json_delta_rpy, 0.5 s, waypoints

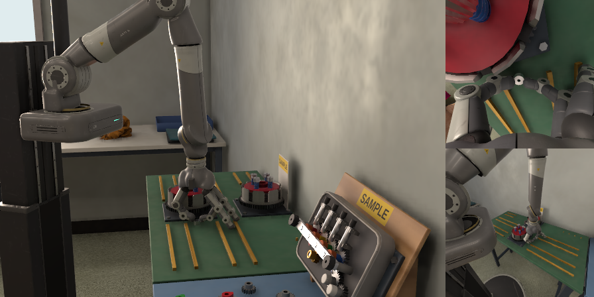R 437 97 14, 1 1 -100, 99 10 1, 14, tips 0 -21 158, 30 116 164, 0 16 160, -30 112 167. Base. Camera 1012 -1365 594, -31 93 -22, 95 32 -1

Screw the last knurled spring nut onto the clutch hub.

{"arm": {"position": {"x": -2.8, "y": 1.1, "z": 25.6}, "rotation": {"roll": -0.2, "pitch": 0.4, "yaw": -1.6}, "grip": 0.00, "thumb": {"thumb_x": 0.0, "thumb_y": 2.3, "thumb_z": -1.7}, "index": {"index_x": 0.0, "index_y": -14.1, "index_z": 8.8}, "middle": {"middle_x": 0.0, "middle_y": -4.1, "middle_z": -2.6}, "ring": {"ring_x": 0.0, "ring_y": -7.2, "ring_z": 4.7}}}
